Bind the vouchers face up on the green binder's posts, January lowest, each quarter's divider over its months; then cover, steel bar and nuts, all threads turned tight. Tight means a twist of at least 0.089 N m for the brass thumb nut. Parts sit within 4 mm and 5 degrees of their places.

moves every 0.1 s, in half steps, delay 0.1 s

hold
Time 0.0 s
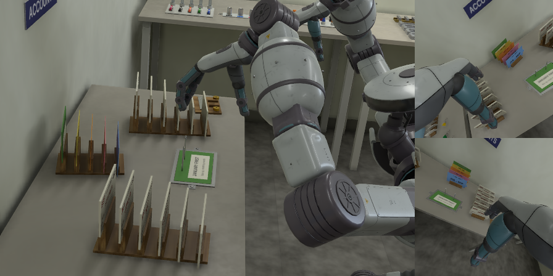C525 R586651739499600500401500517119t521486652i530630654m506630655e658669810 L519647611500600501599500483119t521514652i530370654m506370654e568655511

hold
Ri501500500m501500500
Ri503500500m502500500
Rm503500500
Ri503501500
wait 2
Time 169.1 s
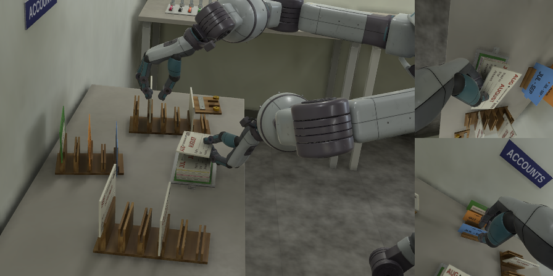C525 R481665675486599501401486506015t521540653i534576655m510576654e575628770 L521709685425515565496402518000t522451653i530432654m504434653e571633555

L504500505
L502500504
L499500502i504524489m502510495
hold
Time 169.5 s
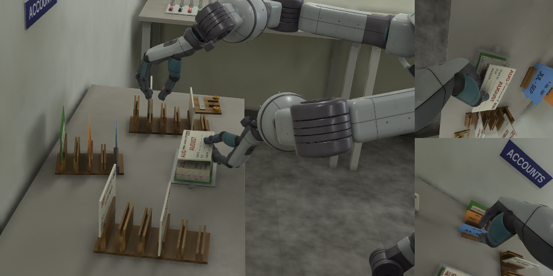C525 R481665675486599501401486506015t521540653i534576655m510576654e575628770 L521709685425515564496402518000t523451653i525432653m504436653e571633555

L498500499
L498500496t503467484i500523489m502510494
L498500496
Lt501466484i498521490
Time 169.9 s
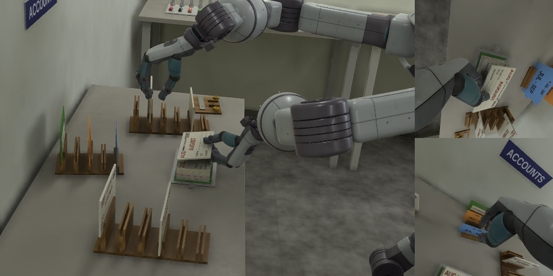C525 R481665675486599501401486506015t521540653i534576655m510576654e576628770 L521709686425515565496402518000t525452653i532433654m505435653e571633555

hold
hold
Lt501475490i501518493m501508496
L501500498499500502500t501491497i502506498m501503499
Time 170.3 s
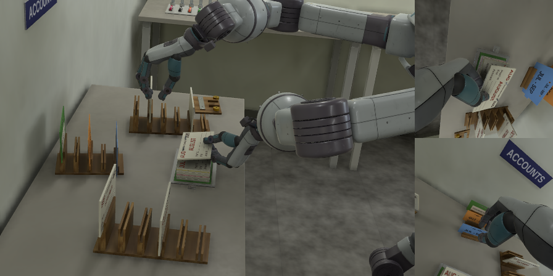C525 R481665675486599501401486506015t521540653i534576655m510576654e575628770 L521709685425515565496402518000t523451653i527432654m505435653e571633555

Lt501500500i501500500m500499500
L498502499501500498500t501500500i500499500
L498502499500500493500t500500499m500499500
L498500499501500486500t500500499i501499500m500499500
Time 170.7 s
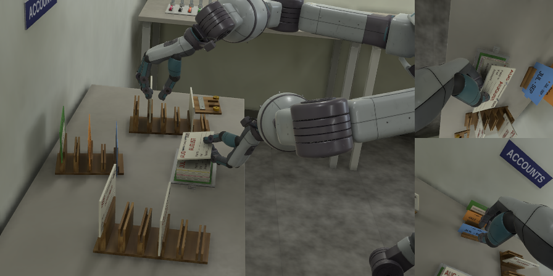C525 R481665675486599501401486506015t521540653i534576655m510576654e575628770 L521709685425515565495402518001t524454653i529430654m505434653e571633555

L498498499498500476500t500502499i501498499m500497499
L497500498497500466500t500507500i501492500m500490500
L497498500496500460500t499510501i500488500m500487501
R499502494 L499498502496500460500t498507501m501491502
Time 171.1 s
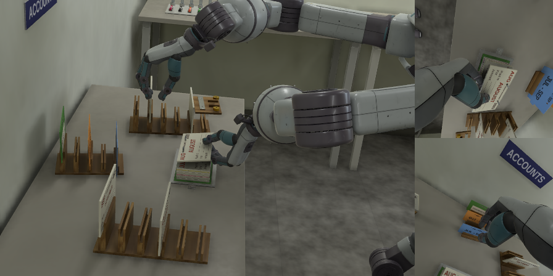C525 R481665675486599501401486506015t521540653i534576655m510576654e575628770 L521710685429529564478404519011t523458653i530425654m505427653e570623556

R493504475499500502500e491496481 L504500501497500466500i500492501m501496501
R486506451e482496463 L510506500499500474500i501492501
R478508420500500503500e471498435 L520510497498502486500
R475512398e463504412 L525514496499502494500i501494501
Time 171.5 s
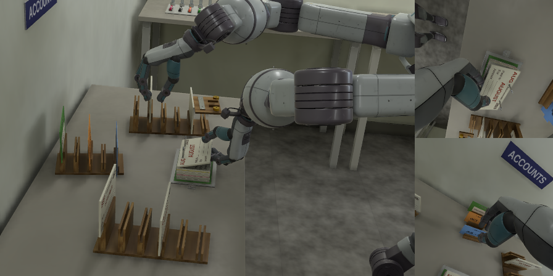C525 R479666669486599501401486506015t521540653i534576655m510576654e572628762 L523710685436543564459411520022t522463653i530420654m506421654e570617559

R473512387500500503500e462502399 L527518497i500493502
R473512387499500504500e466504397 L527524497
R472510389501500506500e473502397 L526524499i500490503
R472514389e476504389 L524518500i500499501
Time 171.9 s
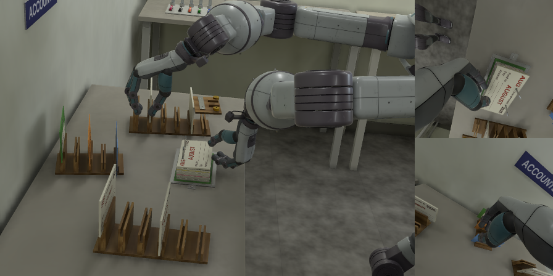C525 R474668647484599501401484506015t521540653i534576655m510576654e566628742 L528713684437544564458412520025t522463653i530415655m506421654e570620558

R472512389499500504500e480504387 L526498499500500503500i500505500
R474512388499500504500e486506386 L525484496501500506500i500507499
R474512388501500506500e492506384 L516476499502500514500
R473512387501500506500e499504378 L504478501505500523500
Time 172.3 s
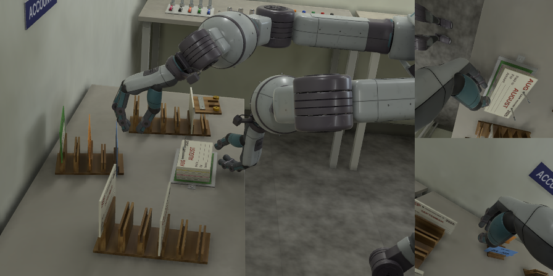C525 R468670625483598501402482506015t521540653i534576655m510576654e563629718 L533713684436543564460410520023t522463653i530419655m506421654e571620556

R473514387e505504373 L494482501507500532500
R472514389498500506500e511504372 L490484500509500536500
R474518393e517510370 L489482502509498539500
R475524401501502506500e529512371 L489480502508498540500
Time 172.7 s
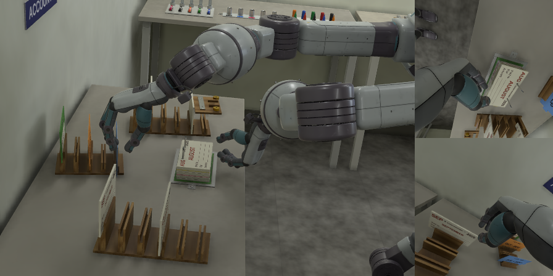C525 R463673602480598501402480506015t521540653i534576655m510576654e565630692 L531708685429525566481403516022t522463653i530420655m506421654e572628553

R482536423501500506500e525516393 L489480502508498540500
R487540449 L489480502508500540500
R492536480 L489484502509500539500
R496522495 L488482503510498541500
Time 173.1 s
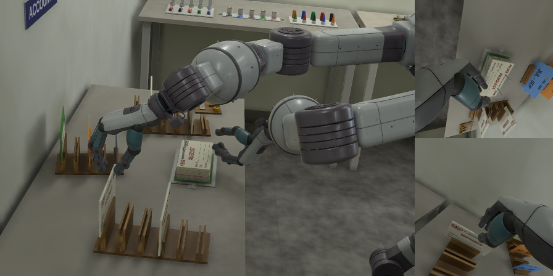C525 R460680588478598502403478506015t521540653i534576655m510576654e570633675 L529703685425502566507401512022t522463653i530420655m506421654e574638551

R498510503 L486482502510498541500
L487482501508498540500e508552499
R500500500 L486482499508500540500e509546501
L486482502509500539500e508548506
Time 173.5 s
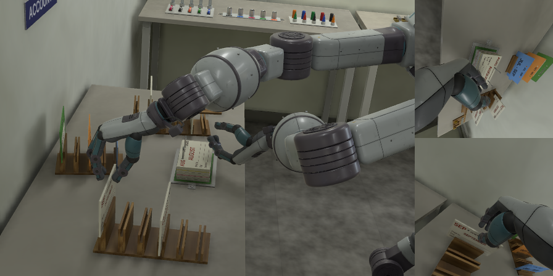C525 R459682588478597502403478506015t521540653i534576655m510576654e570634676 L526698685427479565533406507022t522463653i530420655m506421654e575648551

L486484502509500539500e509548504
L487486501509498536500e507544507
L490488500506498529500
L494494501504500518500
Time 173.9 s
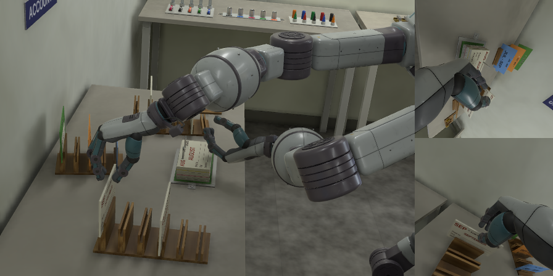C525 R459682588477597502403477506015t521540653i534576655m510576654e570634676 L523694685435458563556417502022t522463653i530420655m506421654e577656552

hold
L500500500500500503500
hold
hold
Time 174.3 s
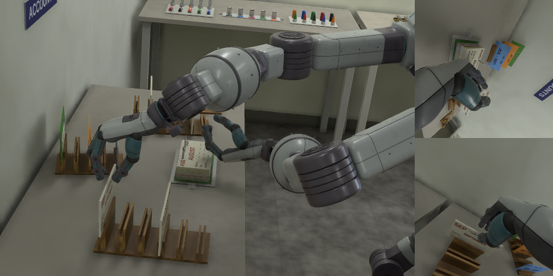C525 R459682588478597502403477506015t521540653i534576655m510576654e570634676 L523693685437453562561421502022t522463653i530420655m506421654e577657552

hold
R497508500500500497500
R496518502
R496528502500500497500
R497532500
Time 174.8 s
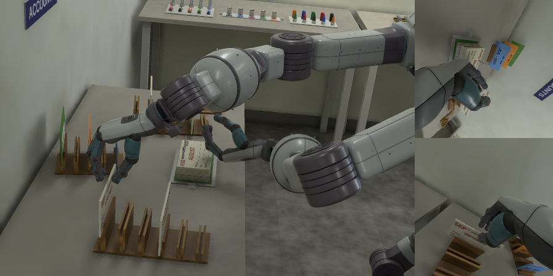C525 R459684588479598502402479506015t521540653i534576655m510576654e571636675 L523693685437453562561421502022t522463653i530420655m506421654e577658552

R498530499
R500522500
R500512500
hold
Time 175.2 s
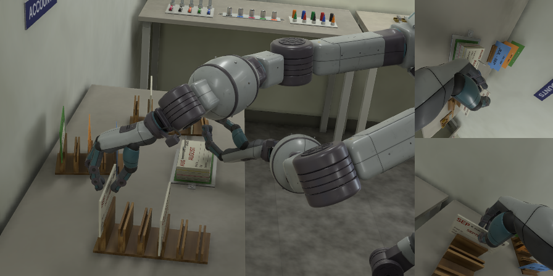C525 R459689588479598502402479506015t521540653i534576655m510576654e571638674 L523693685437453562561421502022t522463653i530420655m506421654e577658552

hold
hold
R498500499500500493500t500504500i500496500m499496500
R497500500499500484500t500505500i500494500m499495500
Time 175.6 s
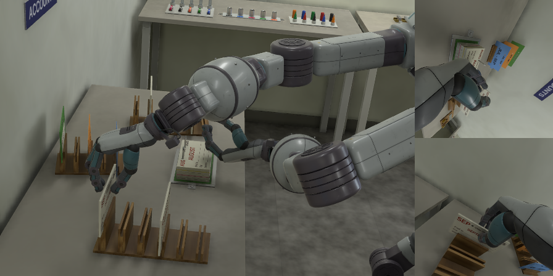C525 R458690589481598502402481506014t521541653i534575655m509575654e572638673 L523693685437453562561421502022t522463653i530420655m506421654e577658552

R497502500498500482500t500505500i500494500m500495500e515480459
R497502500499500484500t500505500i500494500m500495500
R497498500500500490500t500505500i500494500m500495500
Rt500503500i500497500m500495500
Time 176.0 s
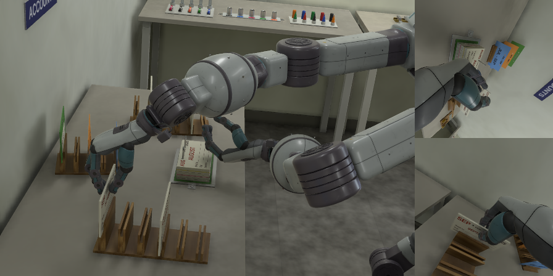C525 R458690588491600501401491506002t521546654i534568656m509569655e575635665 L523693685437453562561421502022t522463653i530420655m506421654e577658552

Rt501507497i499495498m500497498
Rt502522491i497489495m499492495
R500496500t504535484i496483492m498486491
R500486500t505537482i496481491m498484491
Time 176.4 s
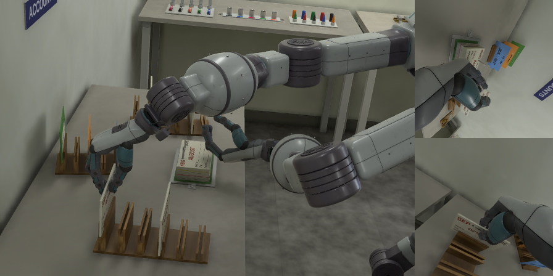C525 R458689589492600501401492506000t521548653i534567655m509567654e575635664 L523693685437453562561421502022t522463653i530420655m506421654e577658552

R499468504e493476513 L500500500
R499452512
R501436533
R504430552t504536483
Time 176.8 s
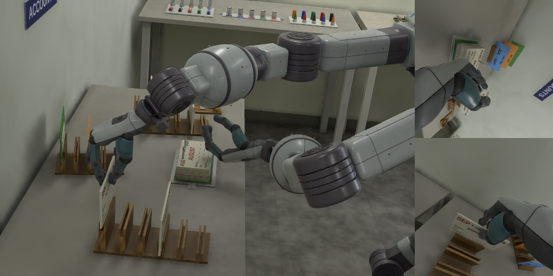C525 R459681590491600501401491506000t522548653i537565654m507568654e572630670 L523693685437453562561421502022t522463653i530420655m506421654e577658552

R510436579499500494500
R519452590498500489500e469472623
R529470600498500479500e475480620
R539486607498500472500e482490615
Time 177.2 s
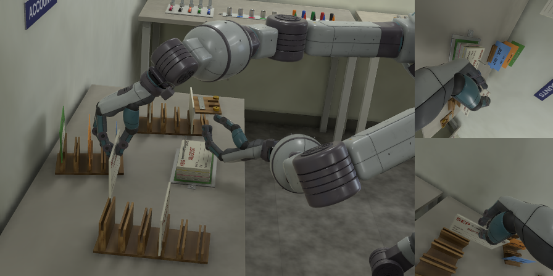C525 R462671607497600500400497507000t522548653i537565654m507568654e565624693 L523693686437453562561420502022t522463653i530420655m506421654e577658552

R545496609498498469500e485500610
R547500610498498469500e490504606
R547500610497500466500e499508600
R547500610497500466500e501508592
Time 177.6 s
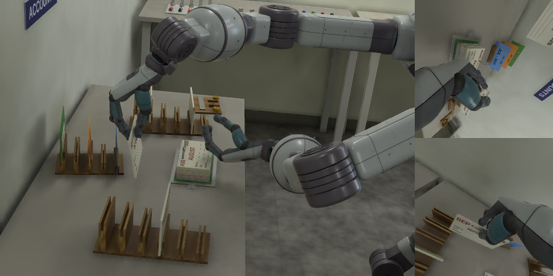C525 R472671629517599499402517506000t522548653i537565654m507568654e563625715 L523693685437453562561420502022t522463653i530420655m506421654e577658552

R547500610497500466500e506506591
R549502609499498467500
R548500611499500467500i492481491
R547502610499500467500
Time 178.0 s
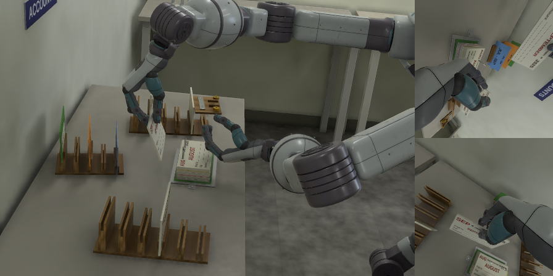C525 R482671650537593498407537506000t522548653i538565654m507568654e564627734 L523693685437453562561421502022t522463653i530420655m506421654e577658552

R547502610497500466500e515510575
R548504608497498466500e516508570
R547502610499498467500e518508567
R546502607499498467500e518512560
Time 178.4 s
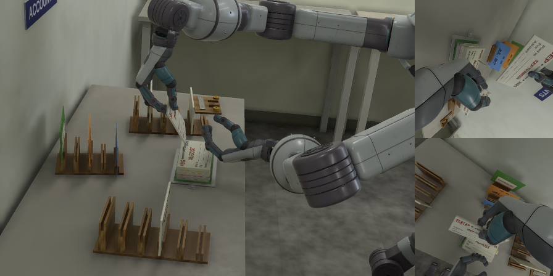C525 R493671672556583497417556505000t522548653i539564654m507568654e567629749 L523693685437453562561420502022t522463653i530420655m506421654e577658552

R542502596499500470500e517510552 L497498500
R534504579499500474500i490481491m500483491 L493494500
R521502550499500484500 L483486500
R510502524 L474478501
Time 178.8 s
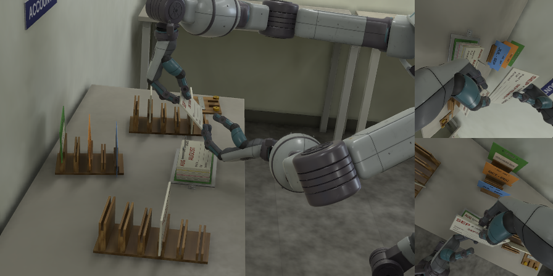C525 R500671688568573496427568504000t520548653i527567654m510567654e571631758 L521692686437453562561420502022t522463653i530420655m506421654e577657552

R504500505501500496500i502482492m498486492 L467472501
L467470501
L474478501
L483486503
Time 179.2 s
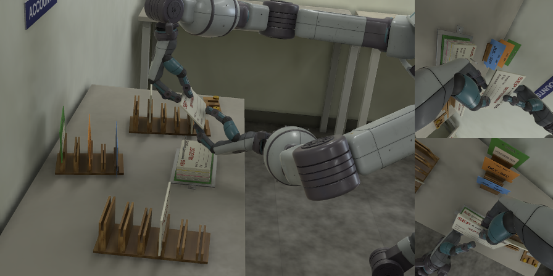C525 R500671689570572496428570504000t521548653i530567655m510567654e571631758 L515686686437453562561421501022t522463653i530420655m506421654e576653552

L492494501
hold
hold
L500500500500498507500t500498500i500502500m500502500
L499500502499496512500t500495500i500505500m500505500
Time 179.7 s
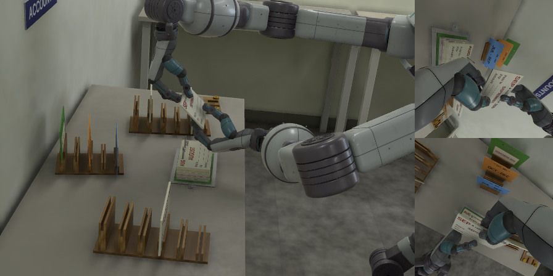C525 R500671689570572496428570504000t521548653i530567655m510567654e571631758 L514686686437453562561421502022t522463653i530420655m506421654e576653552

L498502503500498510500i500505500
L497500500501498506500t500495500i500506500m500505500
Lt500495500i500506500m500505500
L501500498502500501500t500495500i500506500m500505500
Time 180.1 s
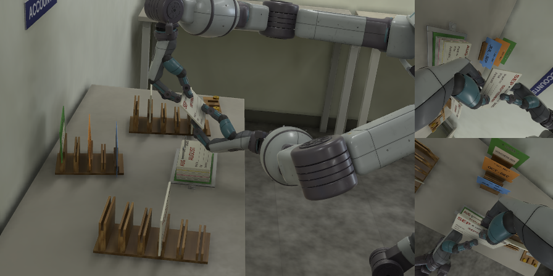C525 R500671689570572496428570504000t521548653i530567655m510567654e571631758 L514686686439449561566425503011t522458653i530427655m506426655e575655553

L500500500t500495500i500506500m500505500
Lt500495500i500506500m500505500
Lt499500500m500505500
Lt501486495i499509496m500504498
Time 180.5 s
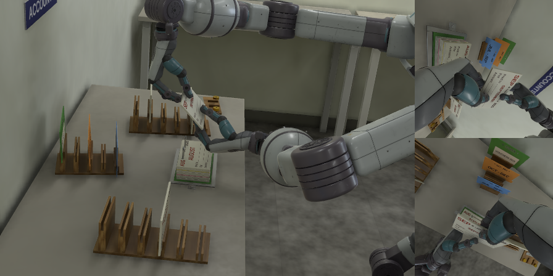C525 R500671689570572496428570504000t521548653i530567655m510567654e571631758 L514686686439449561566425502002t522454654i530432656m506432655e575655553

Lt503471488i499517492m501507495
Lt505460481i499523488m501510493
Rt504536483i499481492m497484492 Lt505463482
Rt502519493i500490496m498492496 Li499524488m500512494
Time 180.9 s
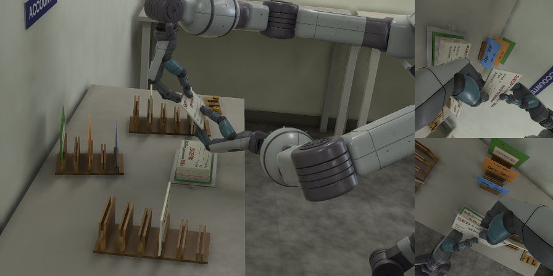C525 R501671689570572496428570504000t521548653i530567655m510567654e571631758 L514685686440449561566425502000t521452653i529434655m506432654e575655553

R500500500502500501500t501500500i499500500m500499500 L500500500499498502500e495492504
Rt500499500i499500500m500501500 Le495492504
R500498500500500500500i499501500 L500500500500500500500
R497496500t500500499m500501499 L503502500501502498500
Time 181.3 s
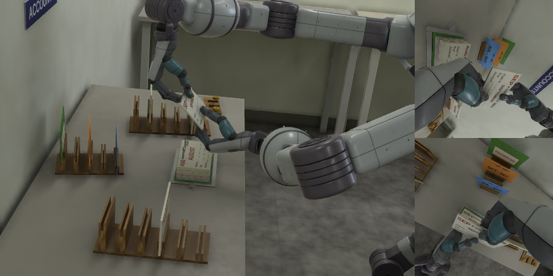C525 R500671689569572496428569505002t521546653i530568655m510569654e571631758 L514685686439449561566425503000t521452653i529434655m505433654e575654554

R490490500i500501499m500501499 L507506500
R478486499499498504500t500496499i500505499m500505499 L513512499500500493500
R467486498499498512500t500494500i502508499m500506500 L516518499499500484500
R460496498499496519500i503507500m499505501 L514520498498500476500
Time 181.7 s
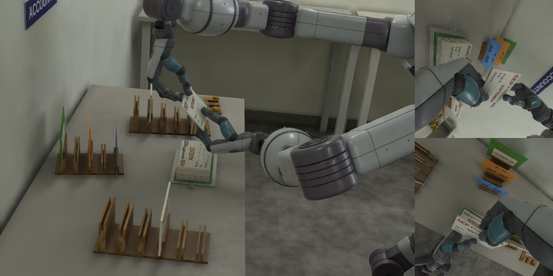C525 R498669689568573496427568504007t521544652i530571654m510572653e570630756 L516687686438451561564423502000t521452653i529434655m505433654e575655553

R455506497499496529500t501498501i503503501 L513520499498500469500
R454516496499494536500e508502520 L513518499497502463500
R454522496498494540500e511504530 L510518500496502460500
R454522496498494540500 L510516500496502460500
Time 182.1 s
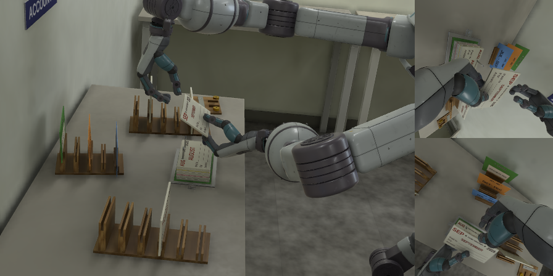C525 R488671688553585498415553501015t521540653i533576655m509576654e571630759 L518692686429466562545411503000t521452653i529433655m505433654e575649551

R455526495498496540500 L510518500496500460500
R452524495498496540500 L508516499496500460500
R453526493498494540500 L508518499496502460500
R453526493500494542500 L508518499496502460500
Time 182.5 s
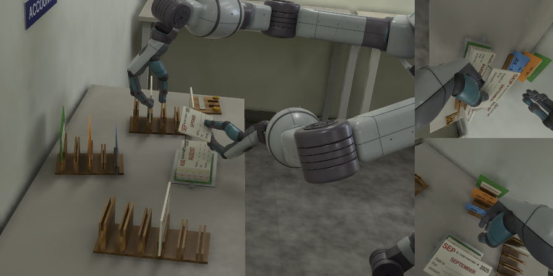C525 R477676687528596498404528497015t522541653i533576655m509576654e573633763 L520697686423487563520402504000t521452653i529433655m505433654e574641551

R454526496500494542500 L508518499496502460500
R454528496498494540500 L506514499496500465500e491442509
R454526496498494540500 L503512500497500470500e492448511
R455530495498494540500e513532519 L502508501498502482500
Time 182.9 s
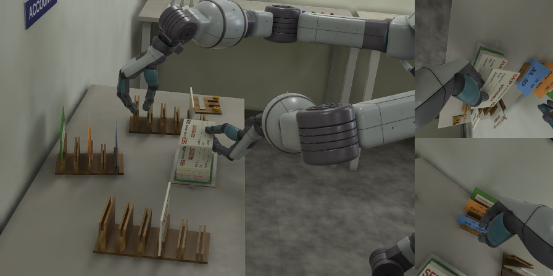C525 R466681686502600499400502492015t522541653i533576655m509576654e575639767 L521701685423508563495400505000t521452653i529433655m505433654e573630552

R455534495498494540500e513536517 L502506501500502490500
R460540494497494535500e514538515
R471550496497496528500
R481548499499498519500
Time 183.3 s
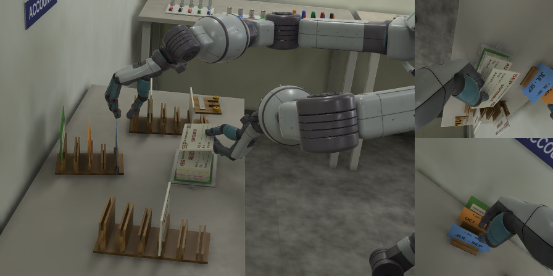C525 R457687684478597497403477488015t522541653i533576655m509576654e577646770 L522702686424513564488401505000t521452653i529433655m505433654e573629552

R493542500
R497522500499500504500
R500510500
hold
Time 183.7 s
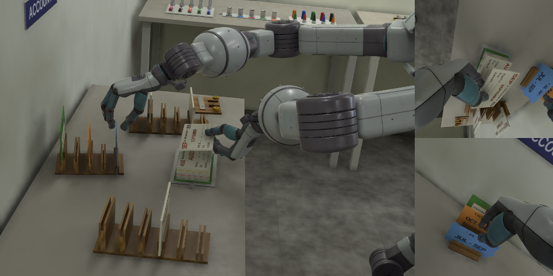C525 R455694684472596497405471488015t522541653i533576655m509576654e578650770 L522702686424513564488401506000t521452653i529433655m505433654e573629552

hold
hold
R500508500 L498502499498500499500
R500516497 L497506498497500498500
R500526497 L497512498496498495500
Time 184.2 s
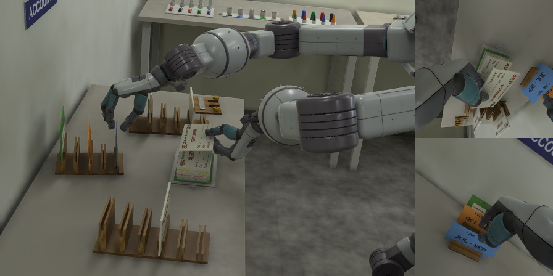C525 R455695684471596497405471488015t522541653i533576655m509576654e578651769 L522702685424513564488401506000t521452653i529433655m505433654e572628552

R500530497 L497516498
R500532500 L498516499498500496500
R500528500500498500500e500508497 L500516500
R500516500 L499512502
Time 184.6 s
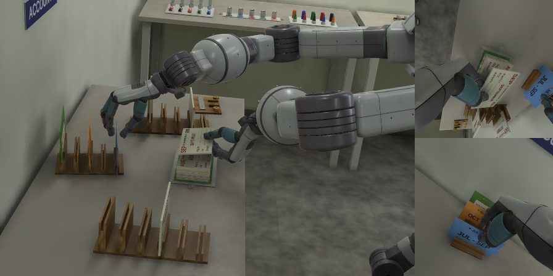C525 R455701684472596497405471488015t522541653i533576655m509576654e578654769 L521706685424517563485401508000t521452653i529433655m505433654e572628553

R500508500 L498510503
L495506504t504464483i499525487
L496506505
L499504502
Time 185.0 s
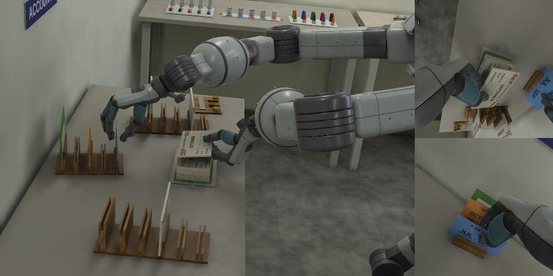C525 R455703684472596497405471487015t522541653i533576655m509576654e578654769 L521707686424517563485402508000t521452653i530434654m505432654e571629554

L500504497
R500500500
hold
L500500500
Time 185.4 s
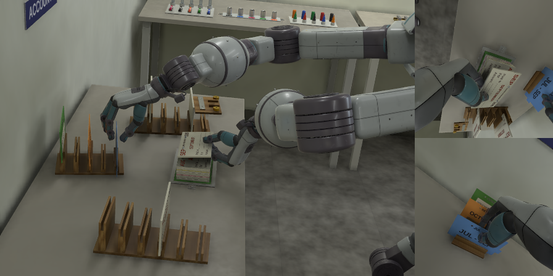C525 R455703684472596496405471487015t522541653i533576655m509576654e578654769 L521708686424517563485402508000t521452653i530434654m505432654e572630554

hold
hold
R497500500501500488500t500504500i500496500m500497500 Lt502481493i499513495m501506497
R496500499504500478500t500506500i500494500m500495500 L500500500499500502500t499500500i500501500m500501500
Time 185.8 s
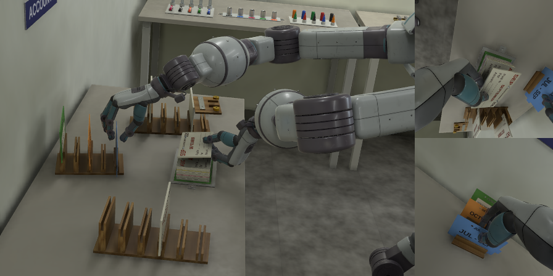C525 R455703684472596497405472487014t522541653i533576655m509576654e578654768 L521708686424517563485401508000t521452653i530434654m505432654e572630554

R492498497504500474500i500494500 Lt500501500i500499500m500499500
R494500498504500474500t500505500i500494500m500495500 L500502500501500498500
R496500499503500482500t500504500i500494500m500495500 L500502500501500491500t500500499i500500499m500499499
Rt500504500m500495500 L500500500499500484500i500499500m500498500
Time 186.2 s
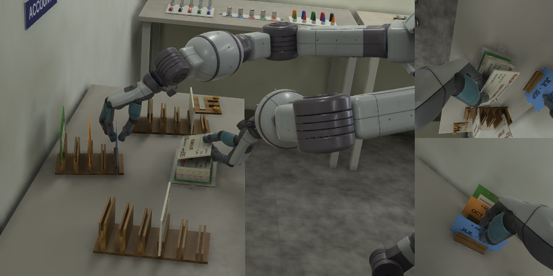C525 R454703684489599499401489487002t522547653i533568655m509570654e574649761 L521708686424517563484402508003t521454653i531431655m505431654e572630554

Rt500501500i500498499m499500500 L498496499497500473500t500504499i500495499m500494500
R502498501t501514495i499492497m499495497 L499496502497500466500t500508500i500490500m500490501
R500496500t503528487i497486493m499489493 L502496501497500466500t500509500i499488499
R498490499t505537481i496481491m499484490 L510500500497500470500t500506501i499490500m501495501
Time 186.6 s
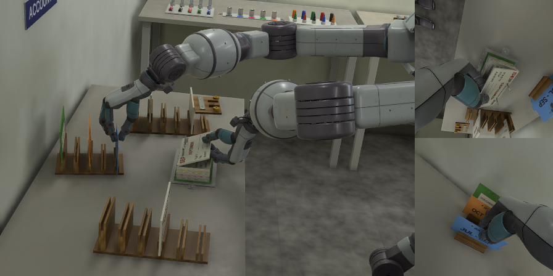C525 R454702684490600499401490487000t522549653i534566655m509567654e574649761 L521708686429531563467406508014t521460653i531426654m505424654e571619557

R498472499t504535482m498484491 L518502498i499490500m501498500
R500450500t504535483e496470505 L527508497499500492500
R500424500i492482492m496485492e495458506 L530514497i500495501
R500410500498500499500e495452504 L530520497
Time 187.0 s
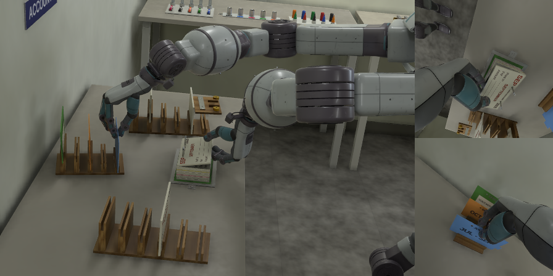C525 R454696684490600500401490487000t522550653i538565654m507567653e573644762 L525709686432539562457410509023t521464653i529420653m506421654e571617557

R509412501500502493500e494454498 L524526498i500496502
R518424503501502486500e497452500 L518524498i500501501
R536448504502504477500e495462496 L522510496i500505500
R553468506501506468500e497468498 L525492496500500503500i500505500
